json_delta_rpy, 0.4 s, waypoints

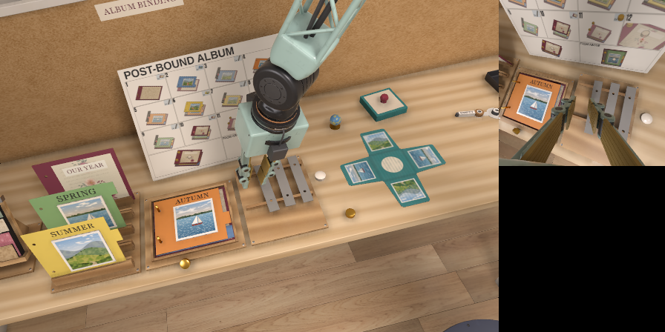R 585 -526 69, 21 -20 -96, -97 -14 -19, 33. Base. Camera 634 46 778, -5 -65 -76, -98 19 -11

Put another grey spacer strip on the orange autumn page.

{"arm": {"position": {"x": -26.0, "y": -2.9, "z": -7.0}, "rotation": {"roll": 11.5, "pitch": 12.0, "yaw": -2.3}}}
